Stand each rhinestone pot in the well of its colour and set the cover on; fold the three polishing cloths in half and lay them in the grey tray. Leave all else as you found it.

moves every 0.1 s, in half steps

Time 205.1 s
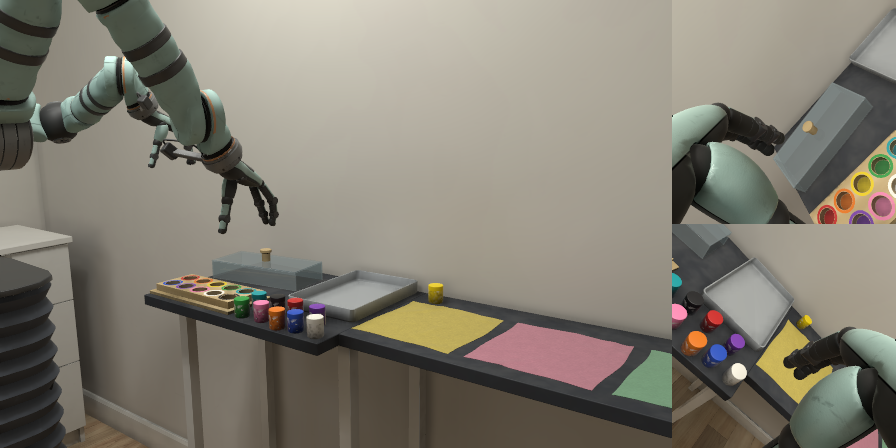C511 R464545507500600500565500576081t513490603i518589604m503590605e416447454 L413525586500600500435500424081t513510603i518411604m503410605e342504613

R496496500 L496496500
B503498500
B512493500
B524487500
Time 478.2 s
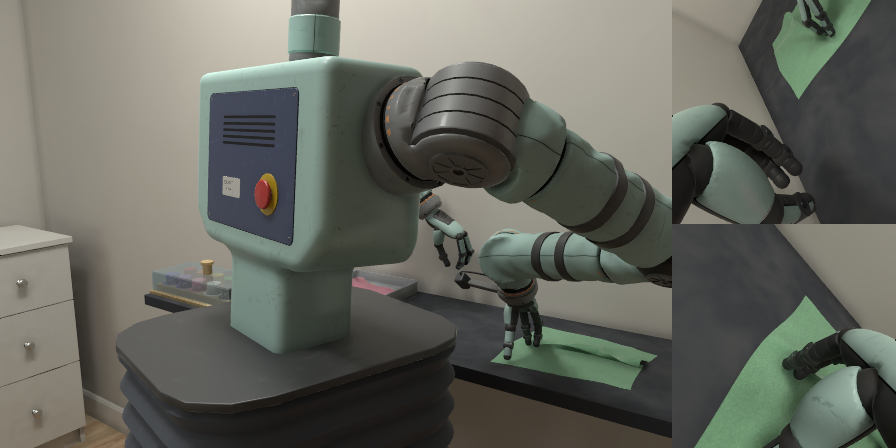C511 R580603511497600495565506576081t512491604i518587605m504589605e599540429 L562581574513598516419501558015t513474604i518447605m503446606e468545570

R473502514
R476502514m503496501
R480502511
R484502507
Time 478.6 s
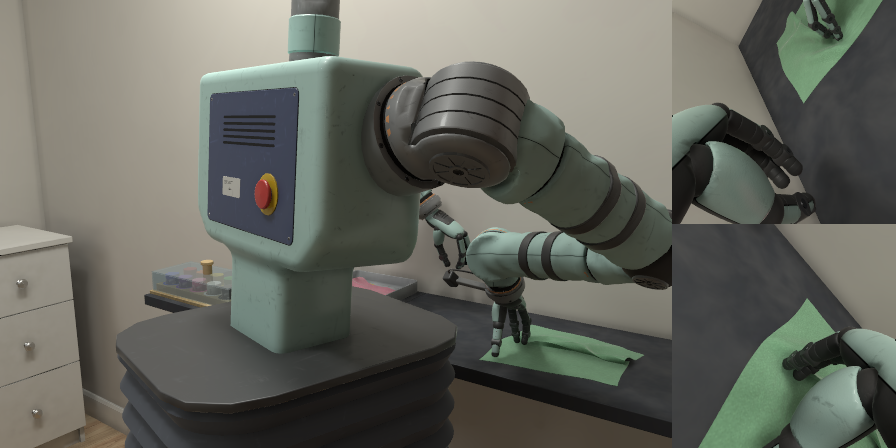C511 R576603514497600495565506576081t512491604i518587605m504588605e597542433 L562581574513598516419501558015t513474604i518447605m503446606e468545570

R486504504
R489504503
hold
hold
hold
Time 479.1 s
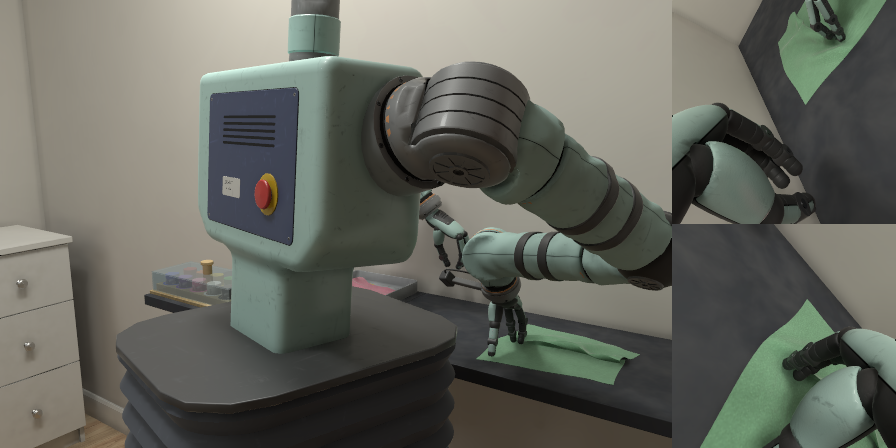C511 R575603514497600496565505576081t512491604i518587605m504588605e596542434 L562581574513598516419501558015t513474604i518447605m503446606e468545570

R494498499501496503500t500505501i500495501m501493501 L504498493t500506500i500494500m500495500
R495492497501494503500t500510501i500489501m500488501 L510498487t500512500i500489500m500489500
R499484495502490501500t500514501i500489500m499488500 L515496483t500517500i500484500m500486500
R500476493503488499500t500511500i500491500m499489500 L518496481m500487500
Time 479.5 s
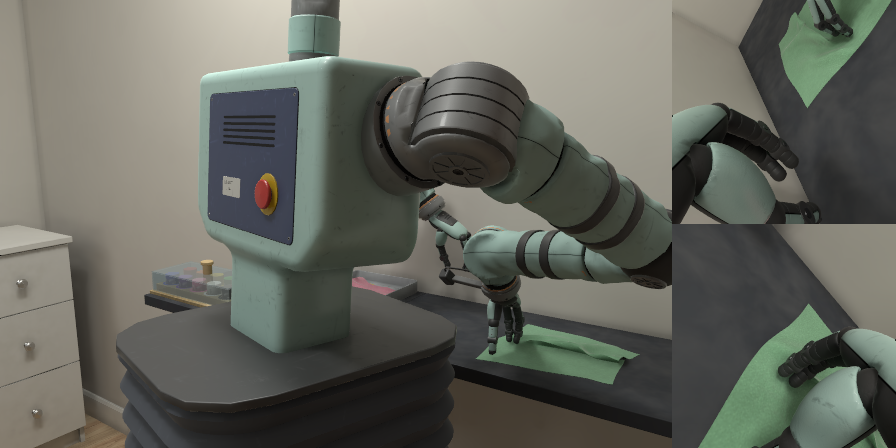C511 R574602514497600496561505579064t513500605i517577606m504577606e597541433 L564581572513598516419501558035t513484604i518437605m503437606e470545570

R500474493504484498500t500508499i500498499m499496499 L520496477
R502474492504480498500t500503500i500497500m500496500 L519496476i500497500
R504476489503476499500t500502500i500497500 L518498478
R507478488503472499500t500504500i500498500m500498500 L517498480
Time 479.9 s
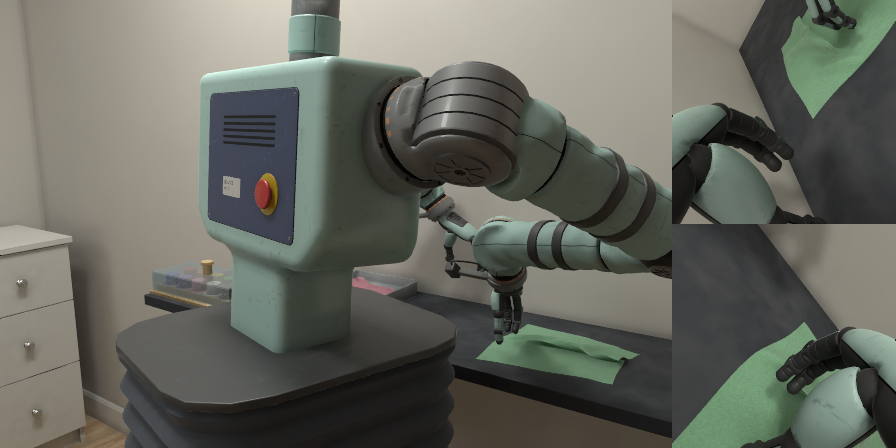C511 R575596513498600499549502587052t513507605i517573606m504571605e601537429 L569581568513598516419501558050t513492604i518430605m503429606e474546569

R508482486503470499500t500501500 L516498481
R508486486502470501500t500503500i500498500m500498500 L516498481499500502500
R507488488502474501500t500499500i500499500m500500499 L520500477
R508490491500478500500m500501500 L526500471497498501500
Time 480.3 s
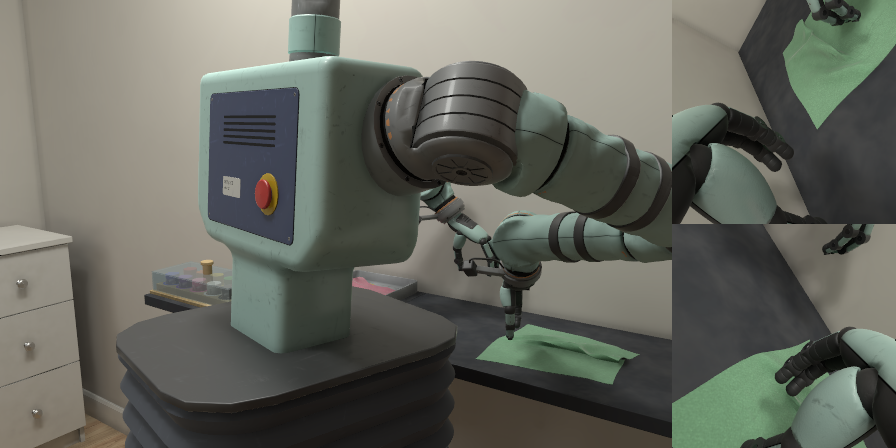C511 R577594511499600500529500596048t513510605i517571606m503570605e604532424 L573582564512598516419501558050t513492604i518430605m503429606e478547568

R507494492499484502500m500501500 L534502462
R503496495499490502500e508482498 L542502455497498501500
R501496494500492500500 L546502453497498501500
R501494494500490500500 L544502452497498501500
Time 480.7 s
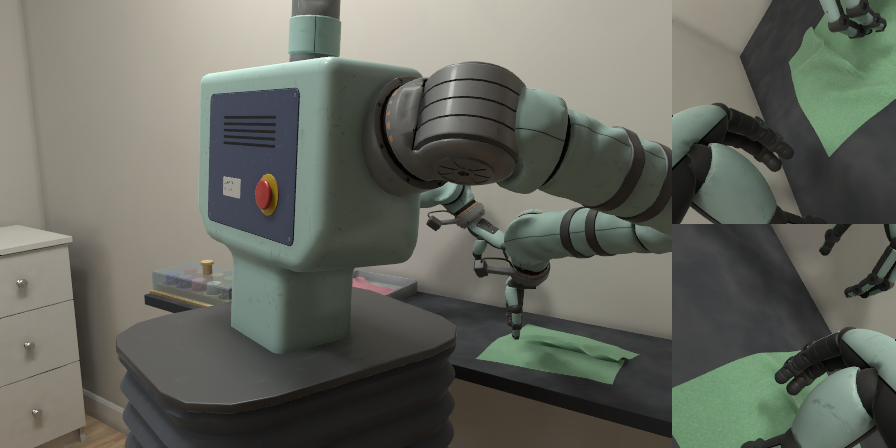C511 R578593510499600499520501598049t513509605i517571606m503571605e606528423 L581583556511598514418501557050t513492604i518430605m503429606e487548565

R504494493500488500500 L541502454
R505494491500484500500 L537502461497498501500
R506494490500478500500 L528502468
R507494488500472500500 L522500474499500502500
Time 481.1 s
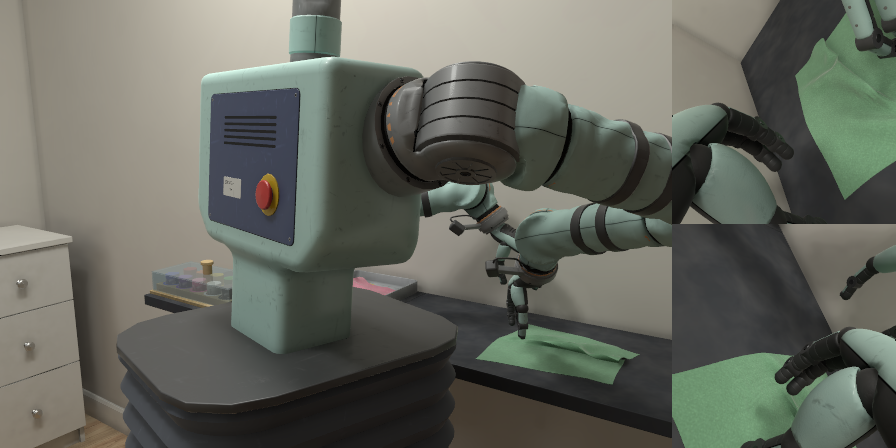C511 R579592508499600499506501600049t513509605i517571606m503571605e608525421 L590584546510599512417502556050t513492604i518430605m503429606e496549560

R509494489500470500500 L520500477
R509494489502468501500 L520502477497500501500
R509498489501468503500 L518504478
R509500489500470500500 L518504478497500501500
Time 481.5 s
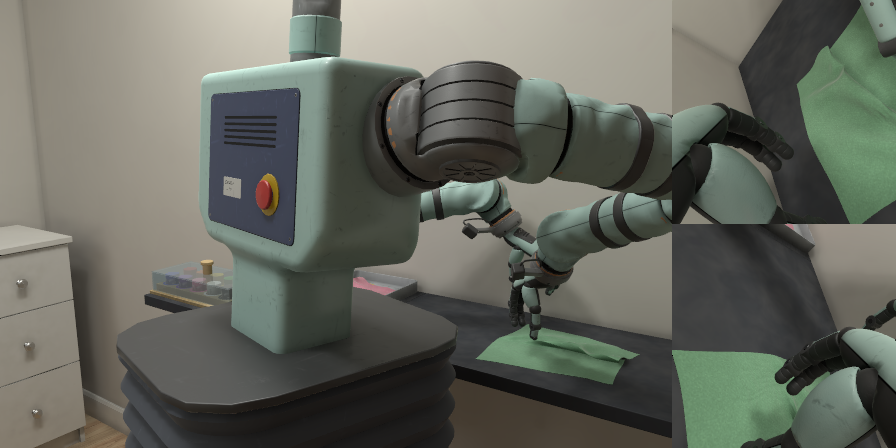C511 R581592506498600500482500598050t513509605i517571606m503571605e609517420 L595585541509599510417501556050t513492604i518430605m503429606e501549557

R507500488500470500500 L519506479497502501500
R509502489500470500500 L517506480497502501500
R511504490500470500500 L517506480497500501500
R508506491500468500500 L517508480496502502500
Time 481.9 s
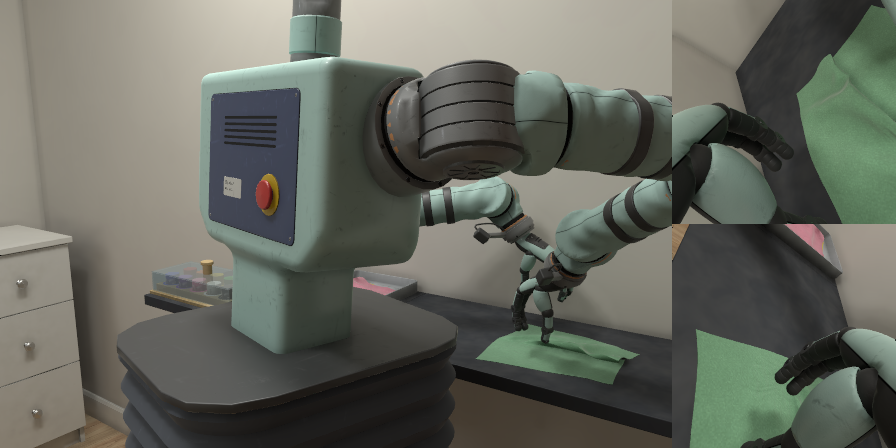C511 R584593503499600499460500592049t513509605i517571606m503571605e610512422 L600587537507599508417502556050t513492604i518430605m503429606e506549554

R506506490500468500500 L517508480
R506508490500468500500 L517508480496502502500
R508510491500468500500 L516508481496502502500
R505510491502472501500 L514510480496502502500
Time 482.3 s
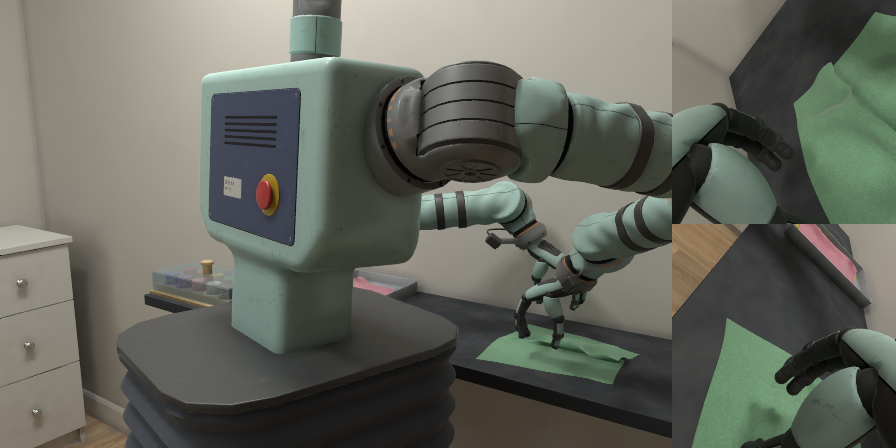C511 R586596501499600499439500579050t513509605i517571606m503571605e609519420 L604590533505600505418501558050t513492604i518430605m503429606e511548550

R503506495502478501500 L517514480496502502500
R502504497501482498500e495512509 L520516477495502504500
R500504496501486498500 L521514475495504504500
R502502497500490500500 L517512480496504502500
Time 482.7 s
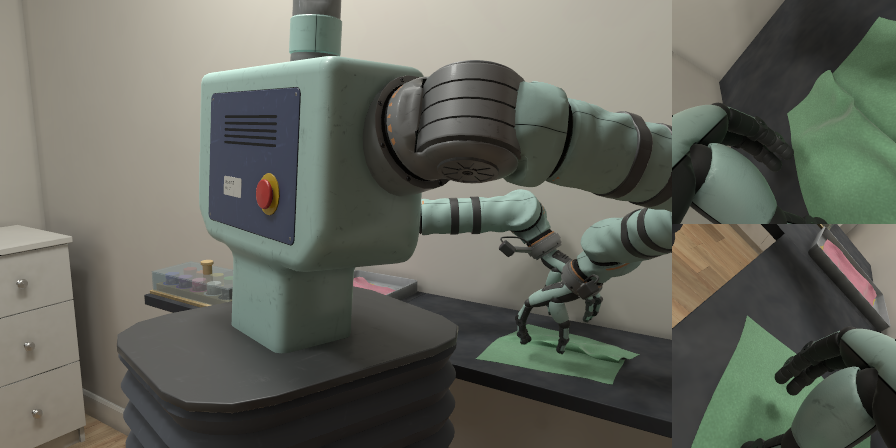C511 R587597501498600500428499570050t513509605i517571606m503571605e608522421 L608594528502600501420501560050t513492604i518430605m503429606e518546544

R502502497498494499500 L512508484497502501500
R499500497498496499500 L507504488497500501500
L501500494
hold
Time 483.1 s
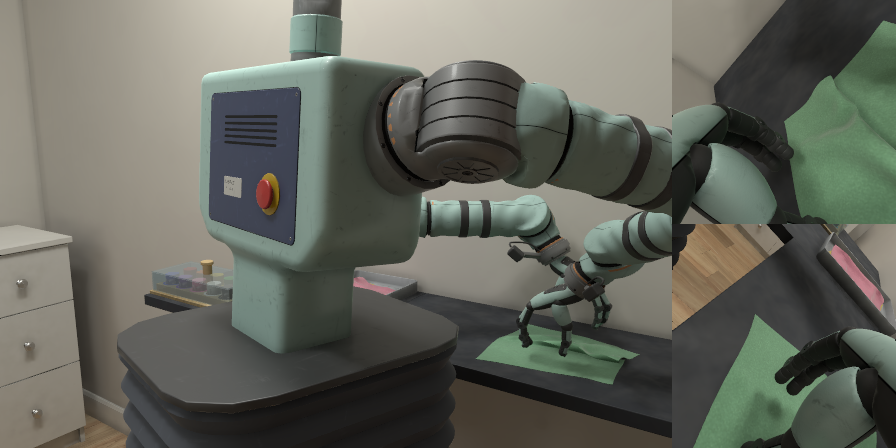C511 R588598500498600499426499567050t513509605i517571606m503571605e608523421 L611596525501600499420501560050t513492604i518430605m503429606e521545541

hold
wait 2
R497498501 L496496502
hold
R497496501
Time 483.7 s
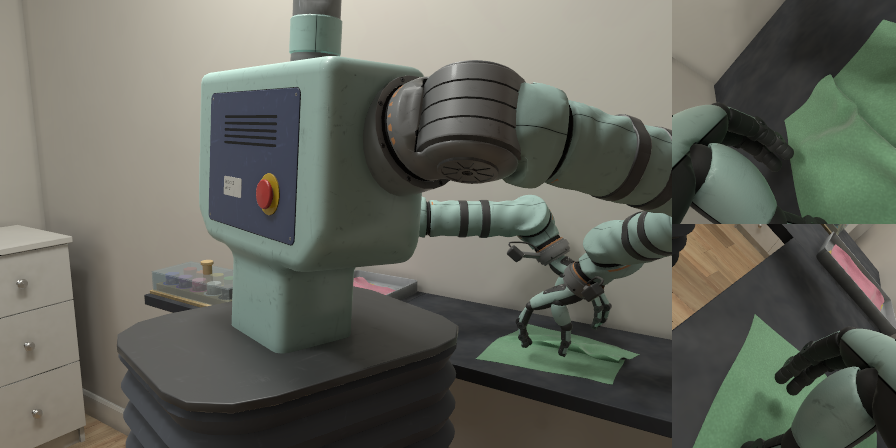C511 R587598500499600499426499567050t513509605i517571606m503571605e608523421 L611596525501600499420501560050t513492604i518430605m503429606e520545541

R497496501
hold
R498498499500498500500
R499500497501496498500
R498504496501494498500
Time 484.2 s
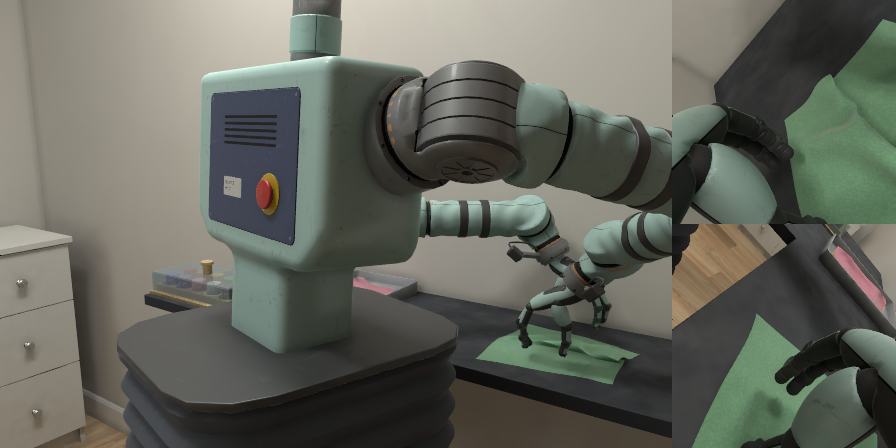C511 R588598500499600499425500566050t513509605i517571606m503571605e608523422 L611596525501600499420501560050t513492604i518430605m503429606e520545541

R497508494501492498500
R497510494501490498500
R499512495501492498500
R499512497
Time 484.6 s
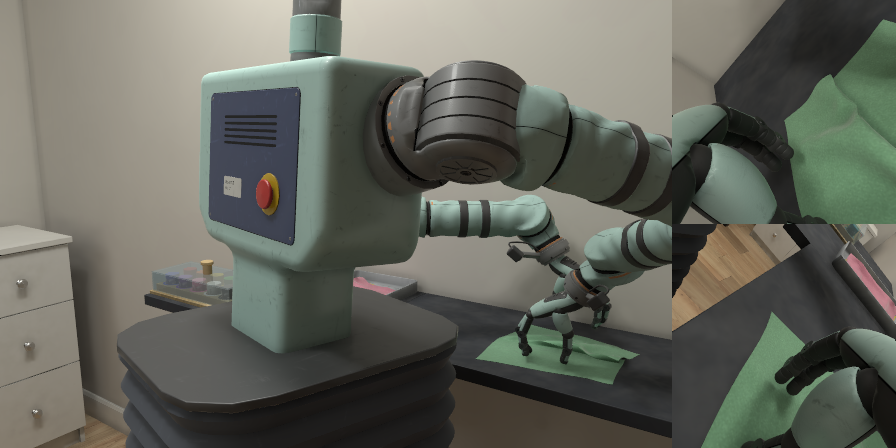C511 R588602499500600500421500561050t513509605i517571606m503571605e607526422 L611596525501600499420501560050t513492604i518430605m503429606e520545541

R498510499500498500500
R497506498
hold
R498498499
hold
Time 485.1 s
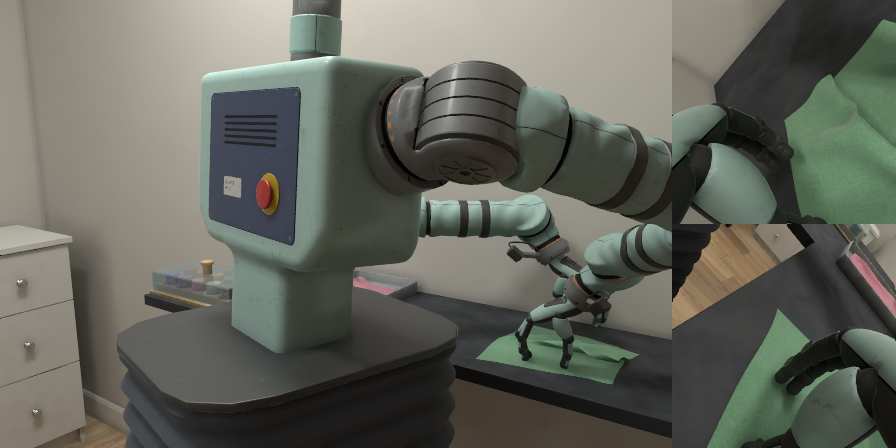C511 R588603499500600500420500560050t513509605i517571606m503571605e607527422 L611596525501600499420501560050t513492604i518430605m503429606e520545541

hold
hold
R497498501
R497500501
hold
R498500499
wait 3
Rt500505500i500495500m500495500
hold
hold
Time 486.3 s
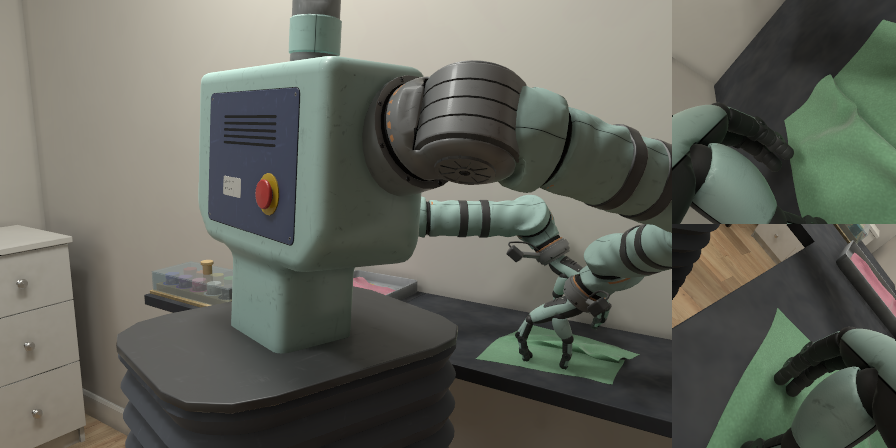C511 R588603499500600500420500560047t513509605i517568606m504568605e606527422 L611596525501600499420501560050t513492604i518430605m503429606e520545541

Ri500495500m500495500
Rm500495500
Rt500505500i500495500m500495500
R498502499i500495500m500495500
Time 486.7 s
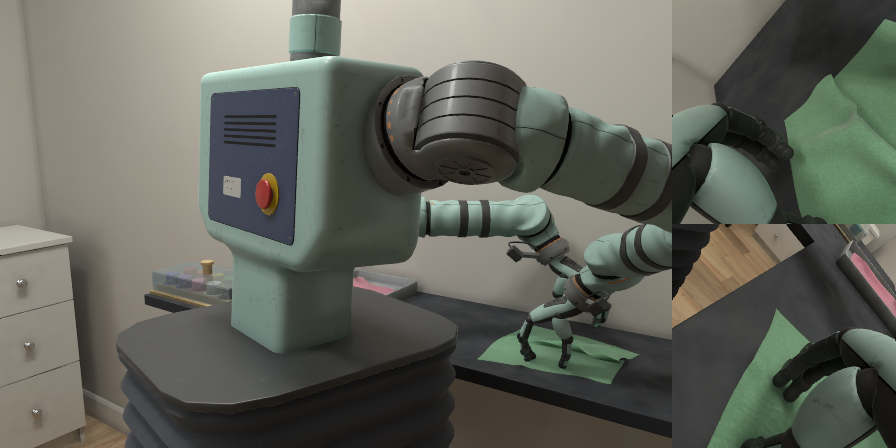C511 R588603499500600500420500560041t513510605i517566606m504563605e606527422 L611596525501600499420501560050t513492604i518430605m503429606e520545541

Rt500505500i500495500m500495500
Ri500494500m500495500
R499500497t500505500m500495500
Rt500505499i500498499m500495500
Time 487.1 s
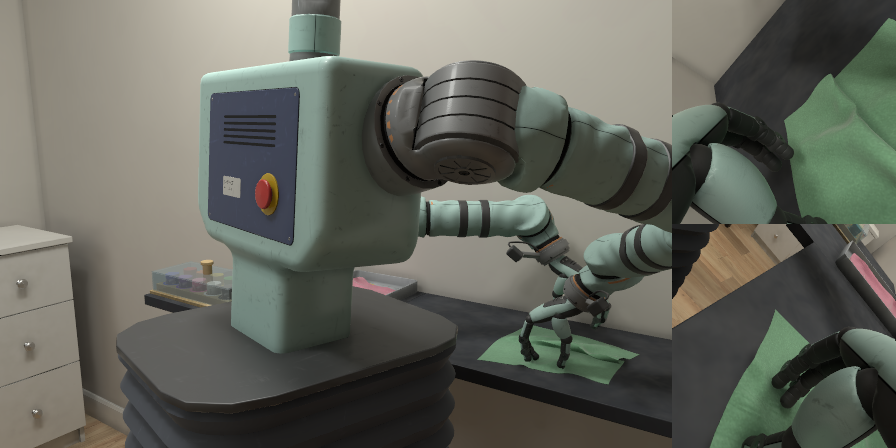C511 R587603499500600500420500560035t512513605i518565606m504557605e606528422 L610596525501600499420501560050t513492604i518430605m503429606e520545541

Rt500506500m500495500
Rm500495500
Rt500505500m500495500
Rt500506500m500495500
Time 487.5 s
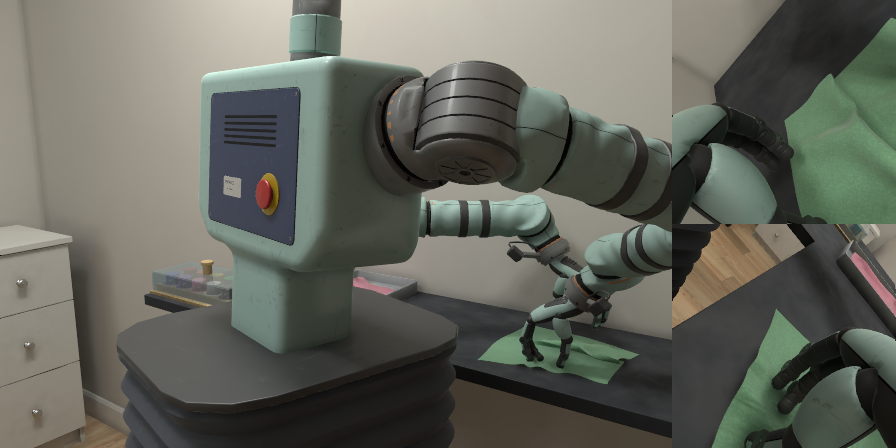C511 R588603499500600500420500560029t512516605i518564605m504551605e607527422 L611596525501600499420501560050t513492604i518430605m503429606e520545541

Rt500507500m500495500
Rm500495500
R496502500t500502499m500495500
Rm500495500
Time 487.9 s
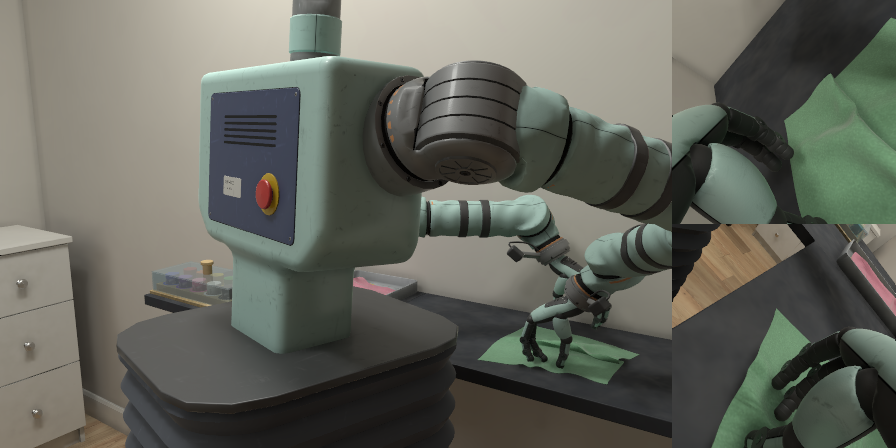C511 R588603499500600500420500560025t512516605i518564605m504545606e607527422 L611596525501600499420501560050t513492604i518430605m503429606e520545541

R495500501m500495500
Rm500494500
R498500499t501507499i500497500m500498499
Rt502519495i500488498m500495496
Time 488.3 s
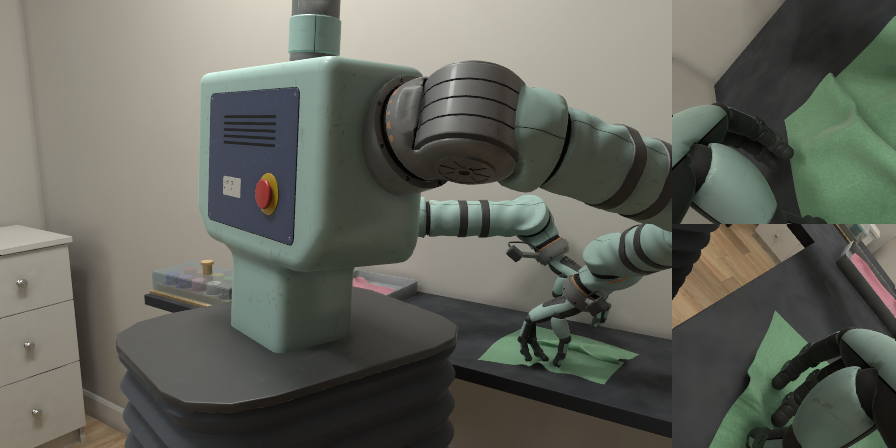C511 R587603499500600500420500560020t513519604i518563605m504540606e606527422 L610596526501600499420502560050t513492604i518430605m503429606e520545541

Rt503530490i500481495m501492494
R499500497t503528488i499480494m501491495
R498500499t502519492i499487496m501492497
Ri499489497
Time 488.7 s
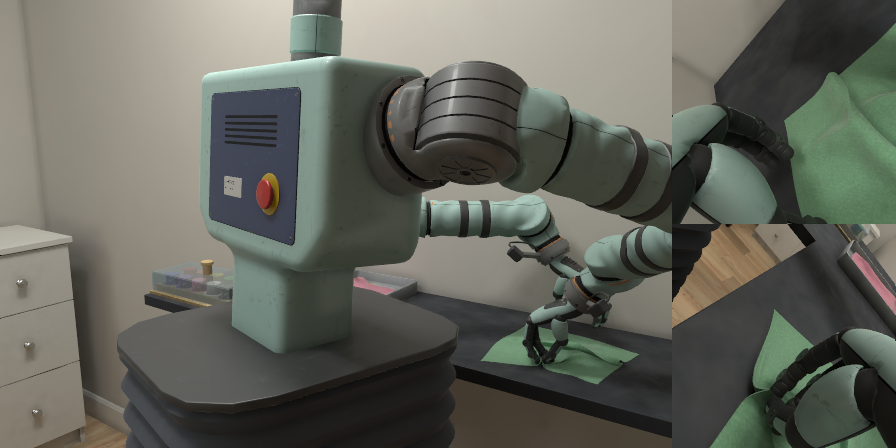C511 R588604499500600500420500560000t515540599i517550602m504532600e606528422 L611596525501600499420501560050t513492604i518430605m503429606e520545541

Rt501514494i500488496m500496499
R497500501t502515492i500487495
Rt502516492i500486494
hold
R498502499i500485494
hold
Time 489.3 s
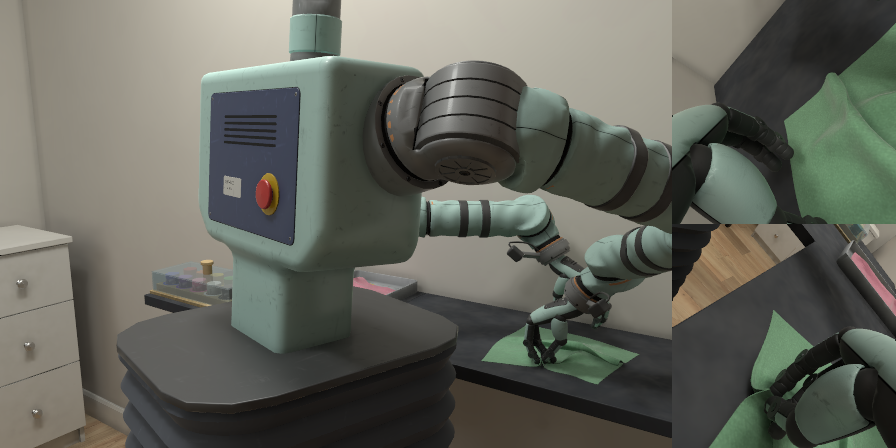C511 R588604499500600500420500560000t515541600i518550603m504529601e606528422 L611596525501600499420501560050t513492604i518430605m503429606e520545541

hold
Rt501516491
R497500498
hold
R497502498
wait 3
R497500498
hold
hold
R497502498
hold
hold
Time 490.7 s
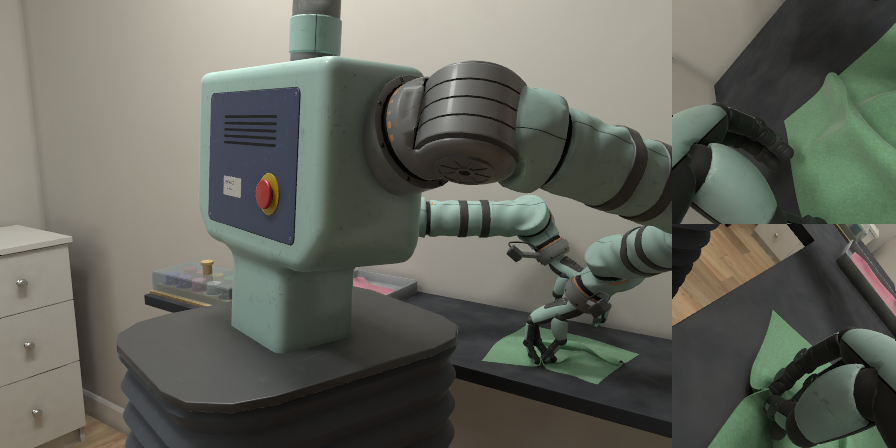C511 R588604499500600500420500560000t515541600i518550604m504529600e606528422 L611596525501600499420501560050t513492604i518430605m503429606e520545541

R497498498t500512494i499487496m500501500 L498502499
R495492497500502500500t500508496i499490497m500502501 L497506498
R496486495t500506497i499491497 L495508497
R496482495499504497500t500505498i499492497m500502501 L495510497500502500500
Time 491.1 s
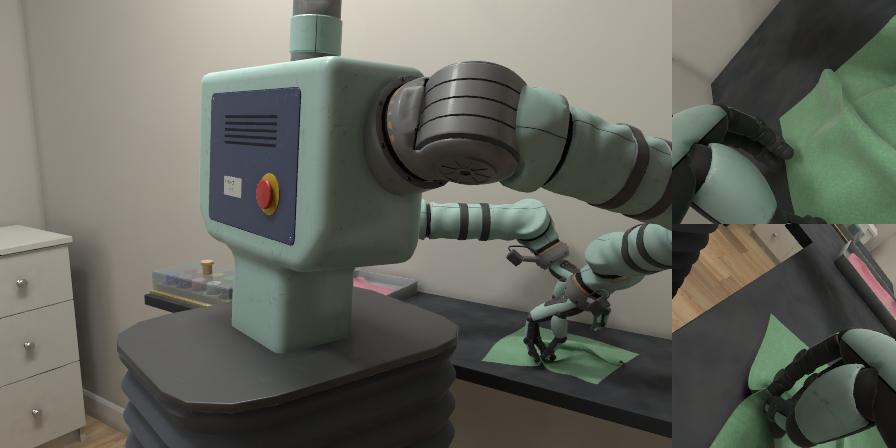C511 R588602498500600500421500562000t515541600i518550604m504530601e607527421 L610598525501600499420501561050t513492604i518430605m503429606e520546540

R494480494498506499500t499504498i499493497m500502501 L497510498
R493482491t499503499i499493498 L496506500
R492482490500504500500i499494498m500502501 L496506500
R492484490500506500500t499502499 L497506498
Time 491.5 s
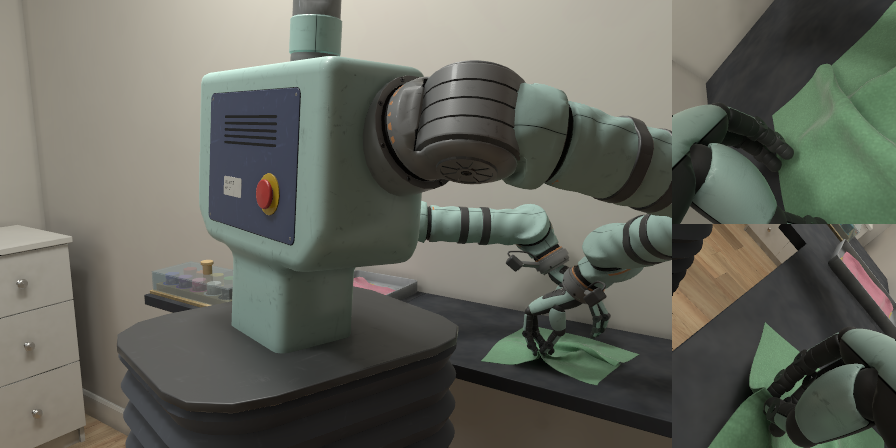C511 R586599497501600500424500565000t514540600i518550604m504532601e608524419 L610601525501600499421501561050t513492604i518430605m503429606e521546539

R492486490500506500500 L497506498
R491486492 L497504498
R493490491500502500500i500495498 L498502499
R496492495 L498500499
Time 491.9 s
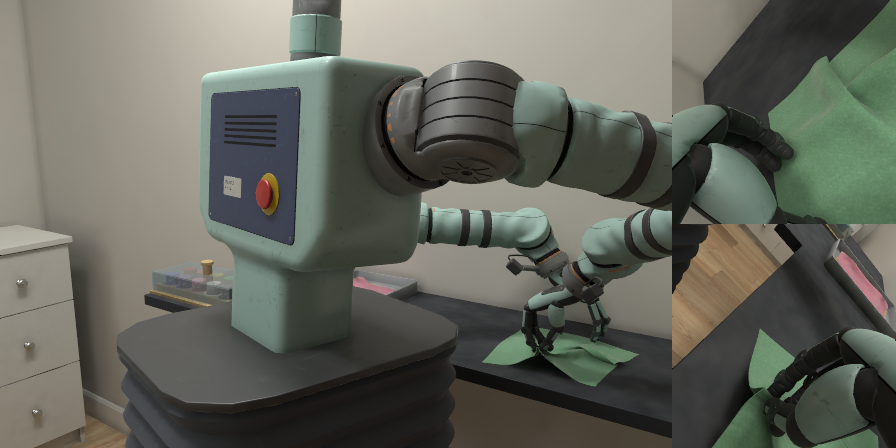C511 R585597495500600500425500567000t514540600i518550604m504532601e609521416 L610602525501600499421501561050t513492604i518430605m503429606e521547538

Rt500502500 L497498498
L496498500
hold
R497498498500502500500m500501501
hold
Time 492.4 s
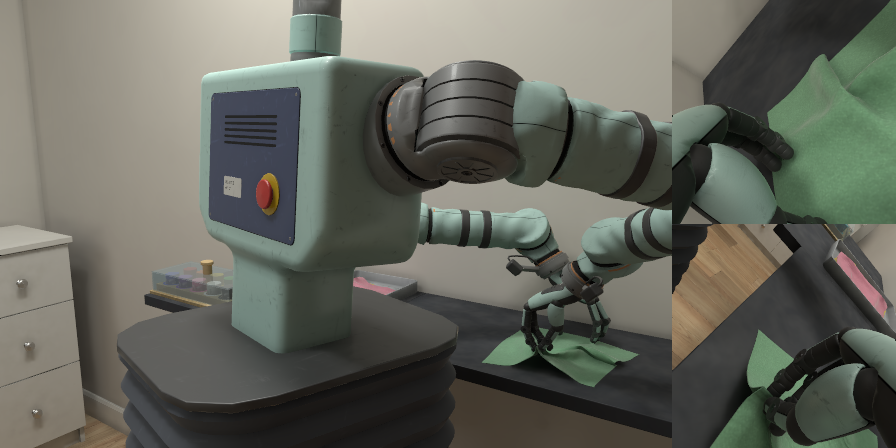C511 R585597495500600500426500567000t515541601i518551604m504532602e609521416 L610602525501600499421501561050t513492604i518430605m503429606e521547538

hold
hold
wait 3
L496502500
L496506500
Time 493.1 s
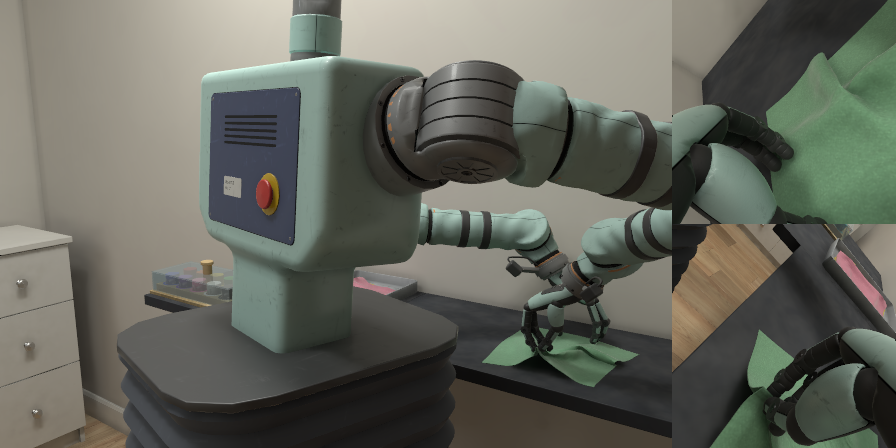C511 R585597495500600500426500567000t515541601i518551604m504532602e609521416 L610603525501600499421501561050t513492604i518430605m503429606e521547538

L496504500
L496502500
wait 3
L497500501
Lt500500501m501500500
hold
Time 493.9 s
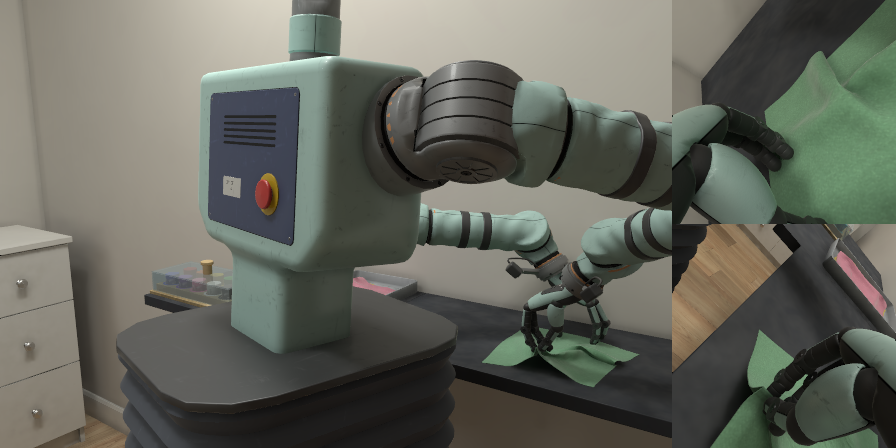C511 R585597495500600500426500567000t515541601i518551604m504532602e609521416 L610604525501600499421501561050t513492604i518430605m503429605e521547538

hold
hold
Lt500497500i500504500m499504500
Li500505500m499505500
L496500500
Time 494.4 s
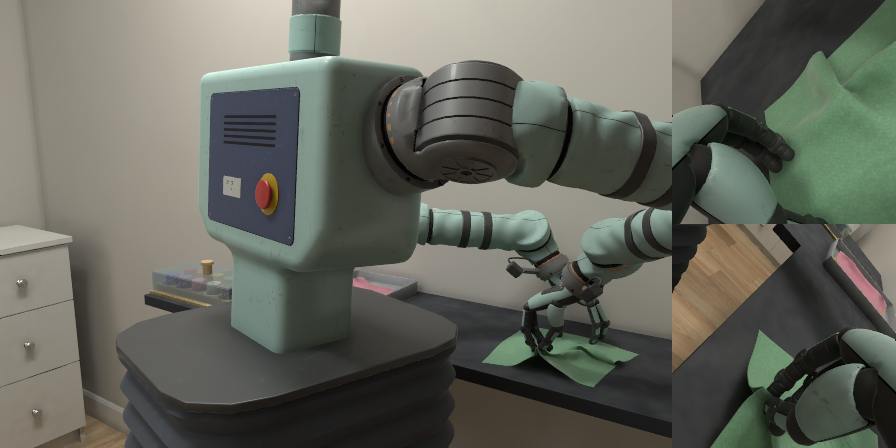C511 R585597495500600500426500567000t515541601i518551604m504532602e609521416 L610603525501600499421501561047t513492605i518432605m503432605e522547537

L496498500i500505500m500505500
Li500505500m500505500
Lt500496500i500505500m500505500
Li500506500m500505500
